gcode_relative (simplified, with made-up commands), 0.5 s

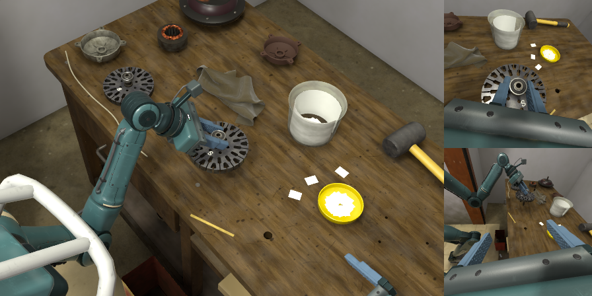R 457 -162 264, 17 89 -42, 94 -3 33, 110. L 581 240 150, 71 -30 -64, -40 -91 -1, 31. Camera 100 -296 1052, 41 45 -79, 76 -64 3

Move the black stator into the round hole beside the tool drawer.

T2 G91 G1 X6.4 Y92.3 Z-14.4 A0.0 B0.2 C6.0 S18.0
